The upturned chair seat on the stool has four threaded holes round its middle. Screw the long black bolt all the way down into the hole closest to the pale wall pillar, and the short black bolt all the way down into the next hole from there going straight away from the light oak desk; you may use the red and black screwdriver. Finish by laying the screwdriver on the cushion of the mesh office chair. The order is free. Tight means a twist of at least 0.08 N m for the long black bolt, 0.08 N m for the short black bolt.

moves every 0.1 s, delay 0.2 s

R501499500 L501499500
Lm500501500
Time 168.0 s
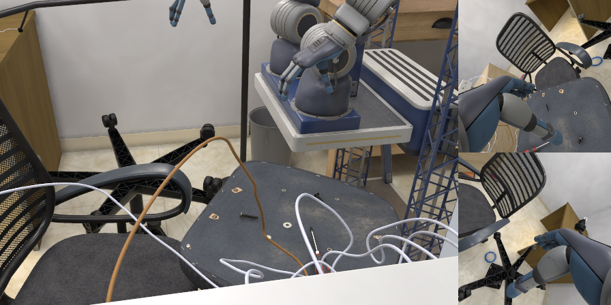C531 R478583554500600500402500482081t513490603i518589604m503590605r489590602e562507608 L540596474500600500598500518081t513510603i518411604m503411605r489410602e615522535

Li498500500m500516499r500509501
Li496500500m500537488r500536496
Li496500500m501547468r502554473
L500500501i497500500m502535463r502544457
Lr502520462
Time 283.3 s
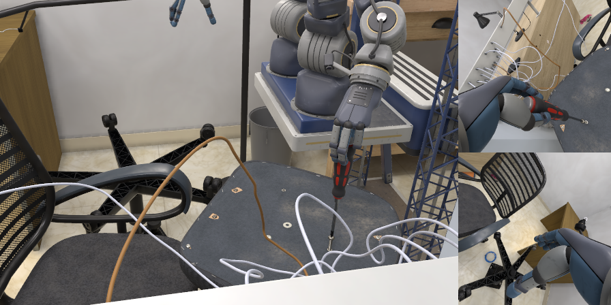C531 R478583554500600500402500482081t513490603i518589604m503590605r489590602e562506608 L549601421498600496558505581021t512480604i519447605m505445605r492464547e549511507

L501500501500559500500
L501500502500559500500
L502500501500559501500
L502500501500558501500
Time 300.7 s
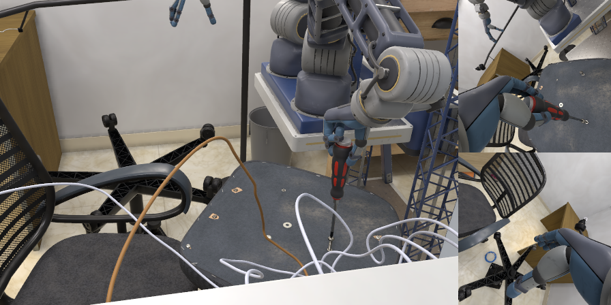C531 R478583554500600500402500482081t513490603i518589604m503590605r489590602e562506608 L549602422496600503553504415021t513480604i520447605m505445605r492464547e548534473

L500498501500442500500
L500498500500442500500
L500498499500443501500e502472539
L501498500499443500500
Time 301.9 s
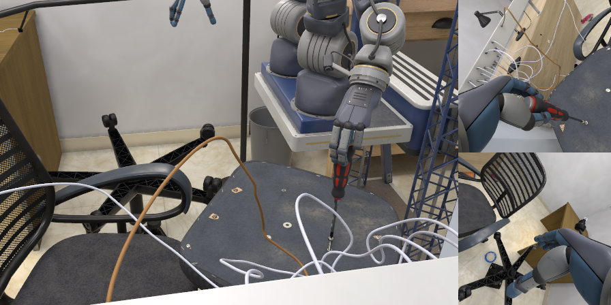C531 R478583554500600500402500482081t513490603i518589604m503590605r489590602e562506608 L549602421498600495551505586021t513480604i520447605m505445605r492464547e548512507

L502500501500559500500
L502500501500560500500
L502500502500559500500
L502500502500558500500
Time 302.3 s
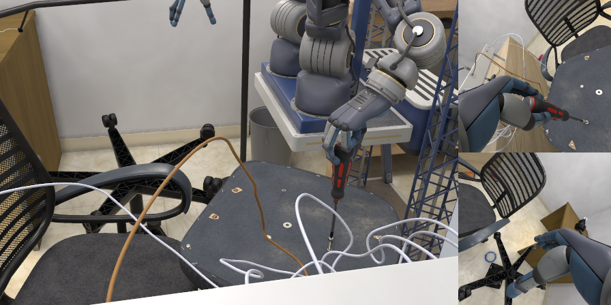C531 R478583554500600500402500482081t513490603i518589604m503590605r489590602e562506608 L549602421496600497598504520021t513480604i520447605m505445605r492464547e549521488

L501500501501558500500
L501500500501558500500
L502500500500554500500
L501499500500533500500
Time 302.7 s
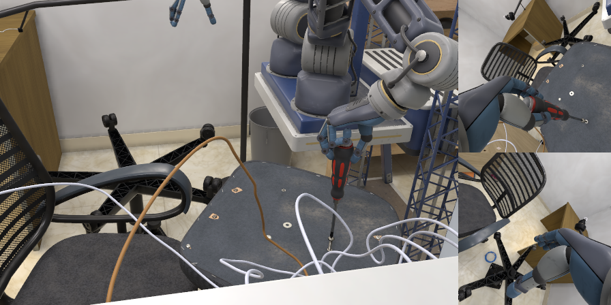C531 R478583554500600500402500482081t513490603i518589604m503590605r489590602e562506608 L549602422496600502578504438021t513480604i520447605m505445605r492464547e549532474

L500498501500508500500
L501498501500478500500e508492506
L500498501500454500500
L500498500500443500500
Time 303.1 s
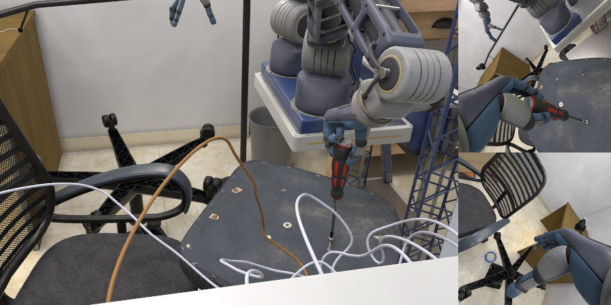C531 R478583554500600500402500482081t513490603i518589604m503590605r489590602e562506608 L549602422497600503552504415021t513480604i520447605m505445605r492464547e548534473

L499498500500442501500
L500498500499442501500
L501498500499442500500
L501498500500442500500
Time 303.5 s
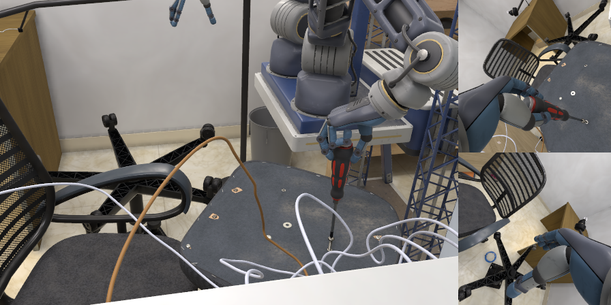C531 R478583554500600500402500482081t513490603i518589604m503590605r489590602e562506608 L549602421495600500598505482021t513480604i520447605m505445605r492464547e550523485

L501499500500442500500
L501499500500443500500
L501499500500447500500
L501499500499466500500
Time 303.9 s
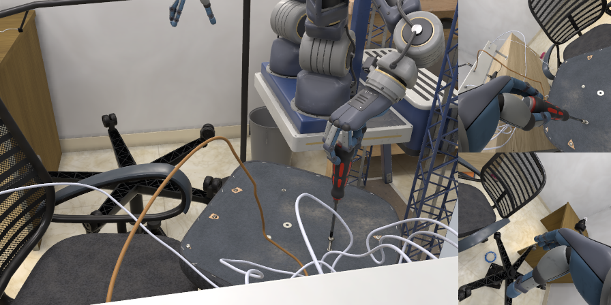C531 R478583554500600500402500482081t513490603i518589604m503590605r489590602e562506608 L549602421497600496577505564021t513480604i520447605m505445605r492464547e548513504

L501500500499492499500
L502501499500523499500
L501500500500546500500
L501500501500557500500
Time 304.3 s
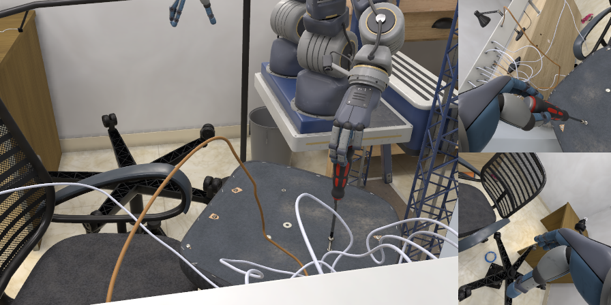C531 R478583554500600500402500482081t513490603i518589604m503590605r489590602e562506608 L549602421498600495551505586021t513480604i520447605m505445605r492464547e548512507

L501500501500559500500e506522454
L501500501500559500500
L502500502500559500500
L502500502501559500500
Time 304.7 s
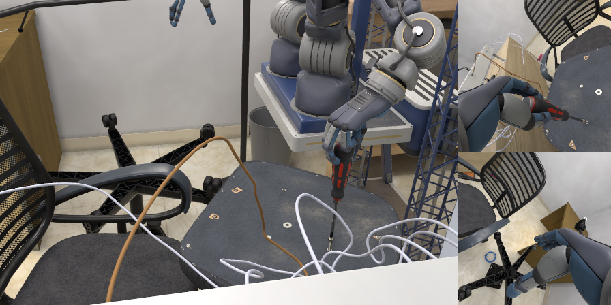C531 R478583554500600500402500482081t513490603i518589604m503590605r489590602e562506608 L549602421496600498598504521021t513480604i520447605m505445605r492464547e550521488

L502500501501558500500
L501500500500557500500
L502500500500554501500
L501500500501534500500
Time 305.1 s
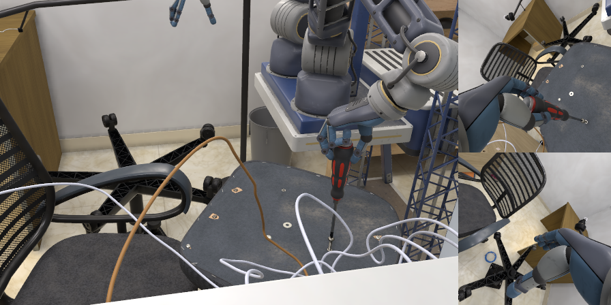C531 R478583554500600500402500482081t513490603i518589604m503590605r489590602e562506608 L549602422496600502578504438021t513480604i520447605m505445605r492464547e549532474

hold
L500500501500501500500
hold
hold
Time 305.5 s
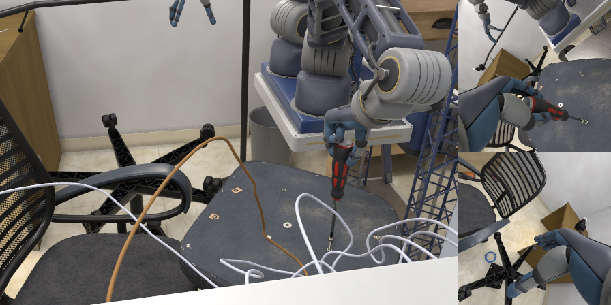C531 R478583554500600500402500482081t513490603i518589604m503590605r489590602e562506608 L549602422497600504547505412021t513480604i520447605m505445605r492464547e547535472

L501499501t500479494i499507498m499515493
L501498501500496500500
L500498500499476500500
L500498500499454500500
L501498501500444501500
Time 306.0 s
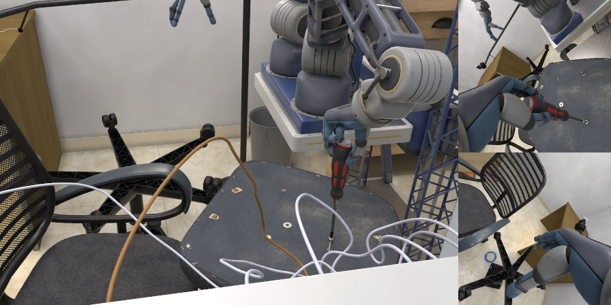C531 R478583554500600500402500482081t513490603i518589604m503590605r489590602e562506608 L549602421497600503560504420021t512480604i520447605m504445605r492464547e548534473

L500498501500442501500
L500498500500442500500e504472535
L500498500500443500500
L501498500500443500500
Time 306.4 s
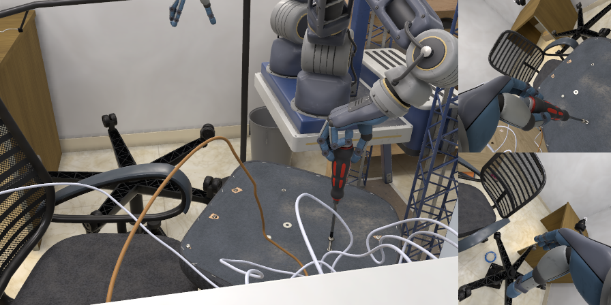C531 R478583554500600500402500482081t513490603i518589604m503590605r489590602e562506608 L549602421496600499600504493021t512480604i520447605m504445605r492464547e550523485

L501499499499442500500
L501499499499442500500
L501499500500446500500
L501499500500467500500
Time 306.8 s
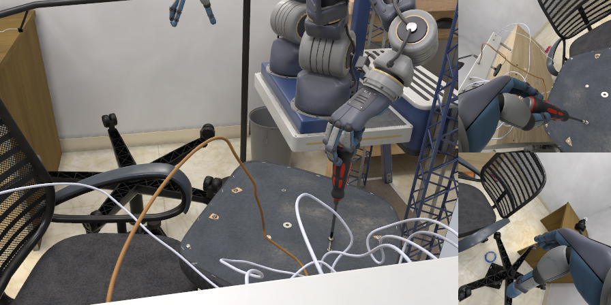C531 R478583554500600500402500482081t513490603i518589604m503590605r489590602e562506608 L549602421497600496570505572021t512480604i520447605m504445605r492464547e548513504

L501500500499492500500
L501501500499522499500
L500500501500546499500
L501500501500557500500
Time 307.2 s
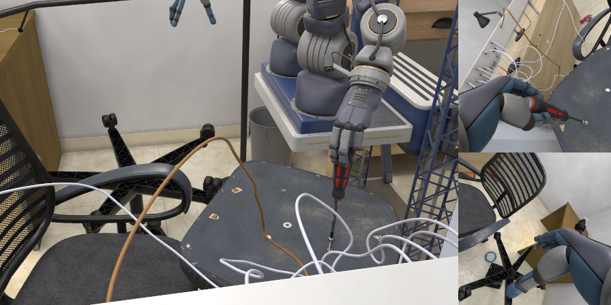C531 R478583554500600500402500482081t513490603i518589604m503590605r489590602e562506608 L549602421498600495557505582021t512480604i520447605m504446605r492464547e548512507

L501500501500559500500
L502500501500559500500
L502500501500559500500
L502500501501559500500
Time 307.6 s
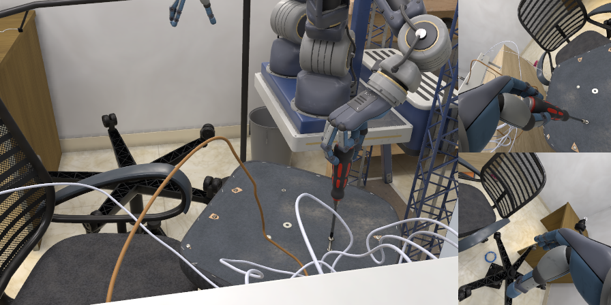C531 R478583554500600500402500482081t513490603i518589604m503590605r489590602e562506608 L549602421496600498599504510021t512480604i520447605m504446605r492464547e549521488

L502500501501558500500
L502500501500558500500
L501500501500554500500
L501499500501534500500
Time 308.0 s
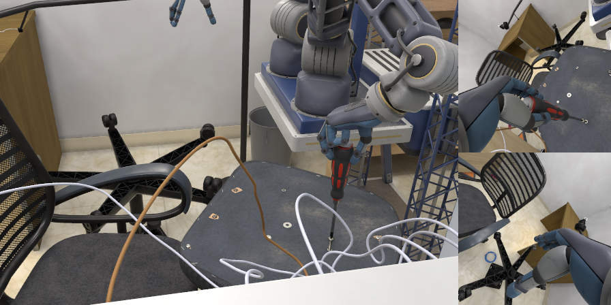C531 R478583554500600500402500482081t513490603i518589604m503590605r489590602e562506608 L549602422496600502571504430021t512480604i520447605m504446605r492464547e548532474

L501498500500508500500
L501498501500477500500e508491506
L500498501500454501500
L500498500500443501500
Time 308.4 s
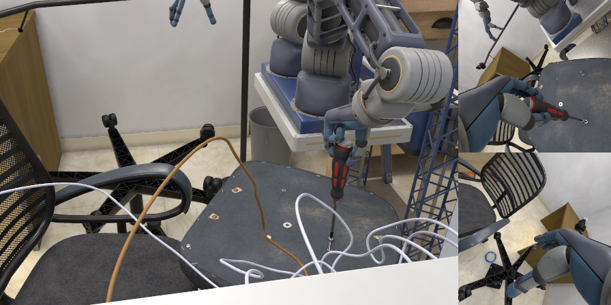C531 R478583554500600500402500482081t513490603i518589604m503590605r489590602e562506608 L549602422497600503559504420021t512480604i520447605m504446605r492464547e548534473

L499498500500442500500
L500498500499442500500
L500498500499442500500
L500498500500442500500
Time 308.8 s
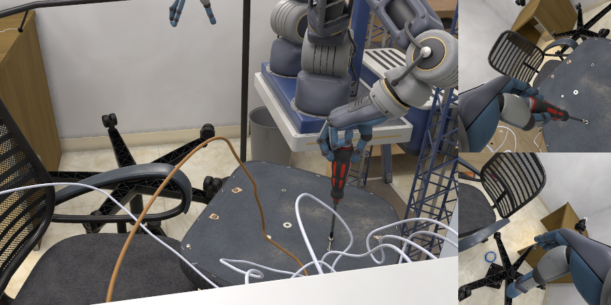C531 R478583554500600500402500482081t513490603i518589604m503590605r489590602e562506608 L549602421496600499600504493021t512480604i520447605m504446605r492464547e549523485

L501499500500442500500
L502499500500443500500
L502499500499447500500
L501500500499466500500
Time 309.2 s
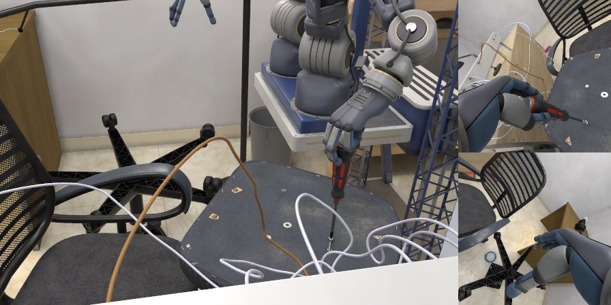C531 R478583554500600500402500482081t513490603i518589604m503590605r489590602e562506608 L549602421497600496570504572021t512480604i520447605m504446605r492464547e548513503

L501500500500492500500
L501500499500523499500
L500500500499546499500
L501500501500556500500e505518457
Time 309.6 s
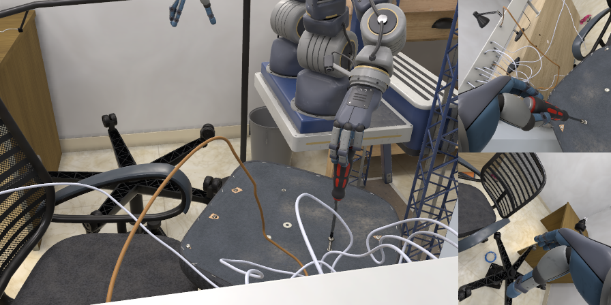C531 R478583554500600500402500482081t513490603i518589604m503590605r489590602e562506608 L549602421498600496558505581021t512480604i520447605m504446605r492464547e547512506

L502500501500559500500
L502500501500559500500
L501500502500559501500
L502500502501559501500
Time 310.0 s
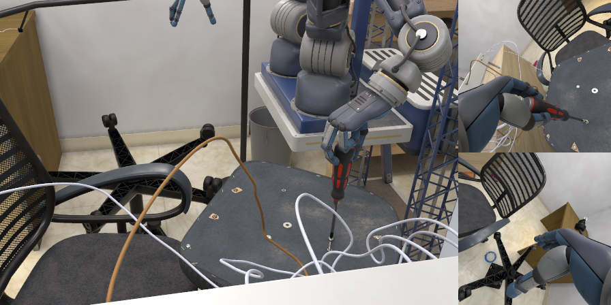C531 R478583554500600500402500482081t513490603i518589604m503590605r489590602e562506608 L549602421496600498599504510021t512480604i520447605m504446605r492464547e549521488

L502500501501558500500
L501500500500557500500
L501500500500554500500
L501500501500534500500
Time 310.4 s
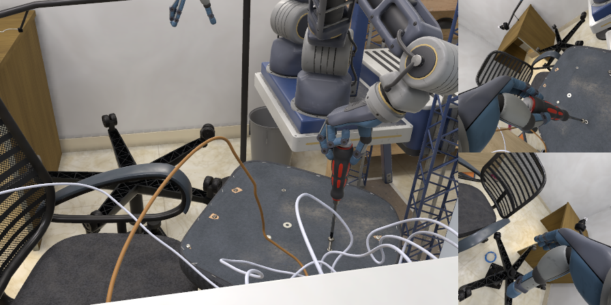C531 R478583554500600500402500482081t513490603i518589604m503590605r489590602e562506608 L549602422496600502571504430021t512480604i520447605m504446605r492464547e549532474

hold
L501500501500501500500
hold
hold
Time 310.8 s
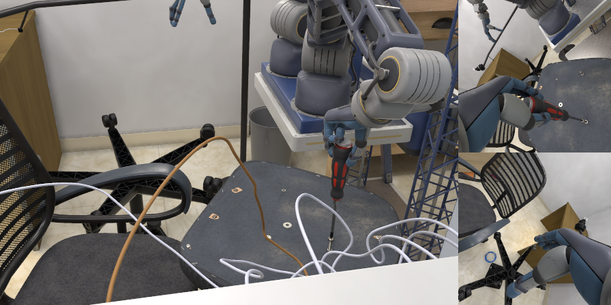C531 R478583554500600500402500482081t513490603i518589604m503590605r489590602e562506608 L549602422497600503547504412021t512480604i520447605m504446605r492464547e547535472

L501499500
L501498500500496500500
L500498501500476500500
L500498501500454500500t502478493
L500498501500444501500
L500498500499442501500e507473529
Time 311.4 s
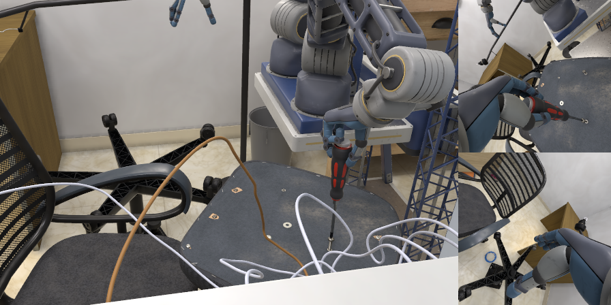C531 R478583554500600500402500482081t513490603i518589604m503590605r489590602e562506608 L549602422497600503567504426021t512480604i520447605m504446605r492464547e548532475

L500498500499442500500
L500498500500442500500
L501498500500443500500
L501498500500443500500
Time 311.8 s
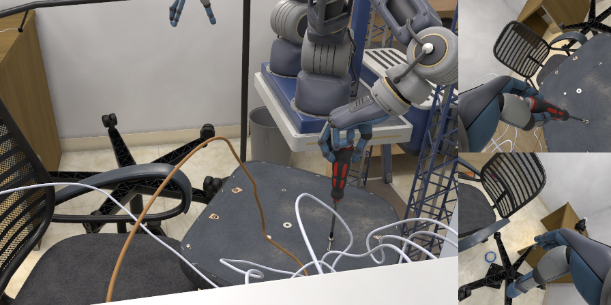C531 R478583554500600500402500482081t513490603i518589604m503590605r489590602e562506608 L549602421496600498600504504021t512480604i520447605m504446605r492464547e549520489

L501499500500442500500
L501499500499446500500
L502500500499467500500
L502501500500492500500
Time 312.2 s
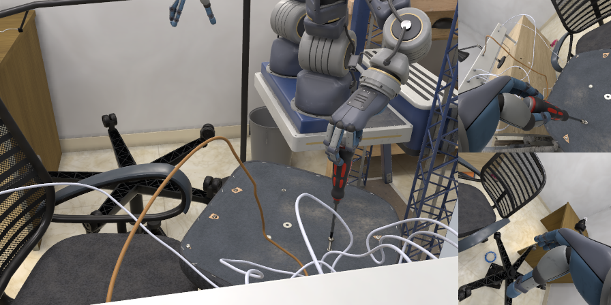C531 R478583554500600500402500482081t513490603i518589604m503590605r489590602e562506608 L549602421498600496562505579021t512480604i520447605m504446605r492464547e548512508

L501500499500522499500
L500500500500546499500
L501500501500557500500
L501500501500559500500
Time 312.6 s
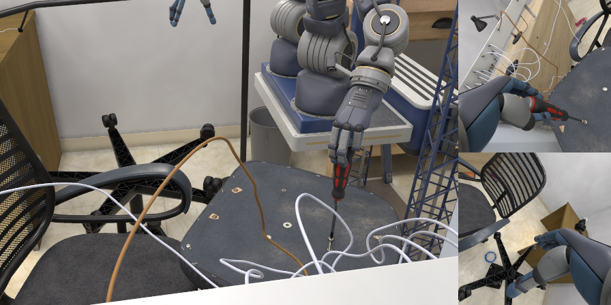C531 R478583554500600500402500482081t513490603i518589604m503590605r489590602e562506608 L549602421498600496565505576021t513480604i520447605m504446605r492464547e548514502

L501500501500559500500
L502500501500559501500
L502500501500558501500
L502500501501558500500t500479493i499508497m501515493
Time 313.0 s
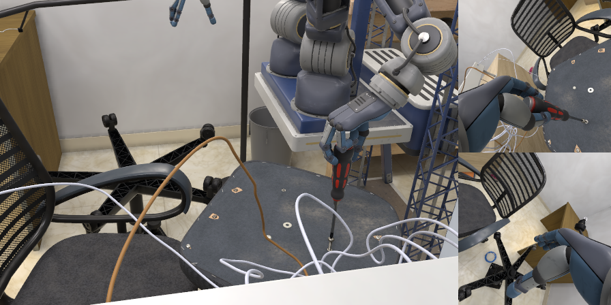C531 R478583554500600500402500482081t513490603i518589604m503590605r489590602e562506608 L549602421496600498600504498021t513480604i520447605m504446605r492464547e549524484

L501500501500558500500
L501500501500554500500e495519482
L501499501500533500500
L501498500500508500500i498506498m499514494
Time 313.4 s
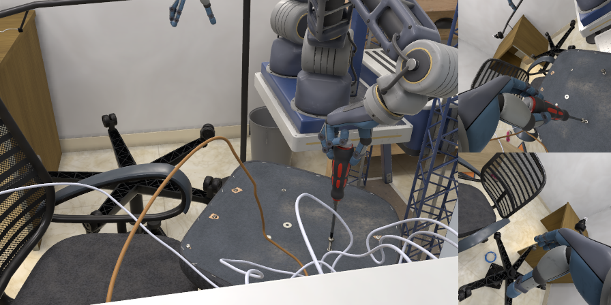C531 R478583554500600500402500482081t513490603i518589604m503590605r489590602e562506608 L549602422496600502563504423021t512481604i520448605m506446605r492464547e548534472

L500498501500478500500
L500498501500454500500
L500498500500443500500
L499498500500441500500
